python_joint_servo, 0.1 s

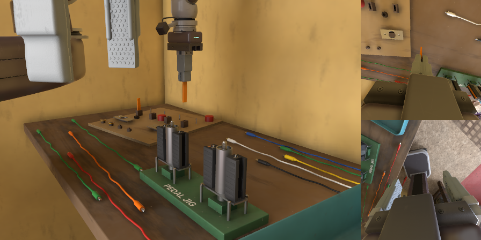R joints -16 -6 30 116 0 39 16, 331 -112 288, 0 0 -100, 0 -100 0, 94. L joints 64 21 31 98 -1 30 -7, 224 524 194, 0 1 -100, 83 -56 -1, 3. Torso joints 829. Base. Camera 470 -338 304, -28 93 -25, 96 29 -1
right.servo_j([-0.272, -0.097, 0.530, 2.024, -0.003, 0.686, 0.275])
right.gripper.move(0.094)
left.servo_j([1.110, 0.360, 0.534, 1.709, -0.016, 0.531, -0.124])
left.gripper.move(0.003)
torso.move(0.829)
base.move(0.000, 0.000, 0.000)

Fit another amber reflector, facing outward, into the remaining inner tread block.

right.servo_j([-0.272, -0.097, 0.530, 2.024, -0.001, 0.685, 0.273])
left.servo_j([0.985, 0.288, 0.553, 1.788, 0.004, 0.513, -0.033])
left.gripper.move(0.000)
